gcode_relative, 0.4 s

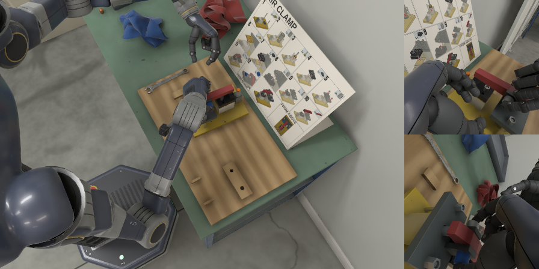R 494 17 134, 53 -3 -85, 7 100 0, 40, tips 15 10 124, 15 85 125, 6 44 71, -10 40 63, -21 39 57. L 543 128 170, -49 -59 -64, -77 64 0, 30, tips 15 -25 124, 24 -69 126, 7 -69 125, -10 -41 66, -21 -39 59. Base. Camera 267 -411 1049, 16 33 -93, 88 -48 -2

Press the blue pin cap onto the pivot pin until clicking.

T1 G91 G1 X0.0 Y-0.3 Z0.0 A0.0 B0.0 C0.0 S23.8
T1 M100 (thumb) -0.1 0.8 -1.0
T1 M100 (index) 0.1 -2.1 -2.6
T1 M100 (middle) 0.0 0.1 -3.7
T1 M100 (ring) 0.1 -0.2 -2.8
T1 M100 (little) -0.6 0.1 -1.6
T2 G91 G1 X0.0 Y-0.3 Z0.0 A0.0 B0.0 C0.0 S29.6
